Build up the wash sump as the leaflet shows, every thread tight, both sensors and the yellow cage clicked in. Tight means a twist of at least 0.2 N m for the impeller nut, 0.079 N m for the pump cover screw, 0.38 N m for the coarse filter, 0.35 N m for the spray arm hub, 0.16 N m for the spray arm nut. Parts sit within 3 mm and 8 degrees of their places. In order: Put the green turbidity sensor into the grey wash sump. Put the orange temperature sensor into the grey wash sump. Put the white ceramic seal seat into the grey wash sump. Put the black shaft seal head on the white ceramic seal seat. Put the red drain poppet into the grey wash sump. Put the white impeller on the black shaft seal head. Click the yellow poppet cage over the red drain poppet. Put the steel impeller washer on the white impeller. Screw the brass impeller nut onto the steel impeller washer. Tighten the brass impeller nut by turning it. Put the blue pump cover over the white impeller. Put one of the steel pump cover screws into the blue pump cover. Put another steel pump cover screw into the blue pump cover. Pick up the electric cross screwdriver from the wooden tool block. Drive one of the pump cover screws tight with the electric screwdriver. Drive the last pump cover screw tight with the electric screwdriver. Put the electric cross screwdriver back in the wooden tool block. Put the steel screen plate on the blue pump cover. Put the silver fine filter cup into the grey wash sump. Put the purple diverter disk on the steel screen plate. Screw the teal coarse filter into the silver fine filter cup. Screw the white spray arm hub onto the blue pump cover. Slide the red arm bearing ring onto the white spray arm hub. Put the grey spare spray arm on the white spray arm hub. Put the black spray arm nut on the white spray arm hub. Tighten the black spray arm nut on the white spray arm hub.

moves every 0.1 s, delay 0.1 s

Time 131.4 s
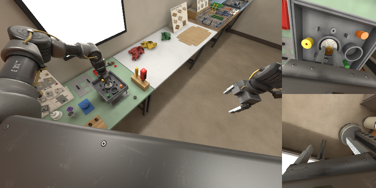C559 R622620308500600500479500402110e652533259 L429660371500600500563500423024e398553334

L500500500500556500500e499502500
L500500500500556500500
L500500500500556500500
L500500500500543500500
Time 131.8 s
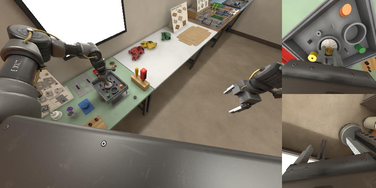C559 R622619308500600500479500402110e652533259 L429659371500600500489500401024e398552334

L500500500500523500500
hold
hold
hold
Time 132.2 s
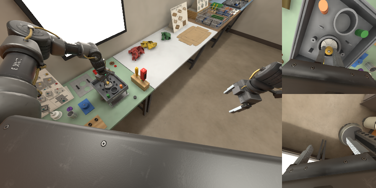C559 R622620308500600500479500402110e652533259 L429659371500600500451500413024e399550335

L500500500500500500510
hold
hold
hold
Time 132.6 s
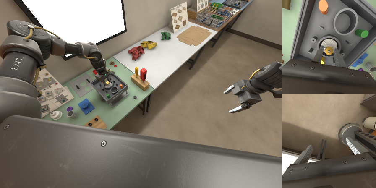C559 R622620308500600500479500402110e652533259 L429659371500600500451500413034e399550335

L500500500500496500500
L500500500500478500500
L500500500500458500500
L500500500500447500500
